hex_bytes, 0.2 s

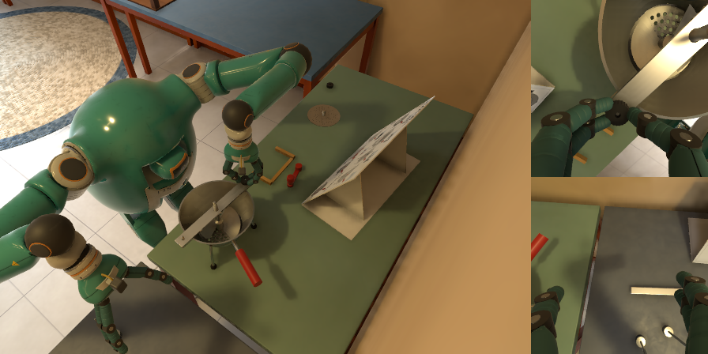R -260 718 240, 46 85 -24, -46 0 -89, 126, tips 0 -75 146, 12 74 147, -12 74 147. L -78 797 633, 0 100 -1, -100 0 -1, 16, tips 0 17 145, 12 -15 146, -12 -17 146. Base. Camera 967, -2 78 62, 100 2 0

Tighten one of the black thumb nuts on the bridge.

8008008008008008000008008008008008008008008008007FC7FE802804802A79FE1800800800800800800800800800800800800
